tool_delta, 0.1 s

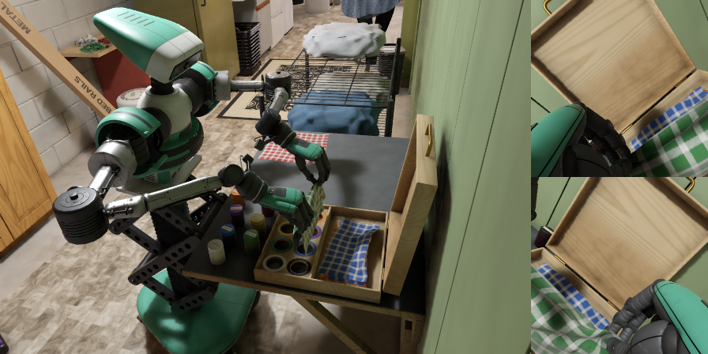R 34 663 795, 29 96 1, 95 -29 -12, 0, tips 16 41 123, 21 56 125, 4 56 125, -12 51 122, -27 53 109. L 96 665 976, 24 96 -16, -85 29 44, 0, tips 16 -42 122, 20 -57 124, 4 -58 125, -13 -54 122, -28 -56 109. Base. Camera 837, -4 55 84, 100 8 0

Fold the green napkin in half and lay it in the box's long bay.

R498499520500500500500t500506498i500495498m500499500r500500500l500501500 L498501520500500500500t500497499i500503499m500502499r500500500l500500500 B500500500
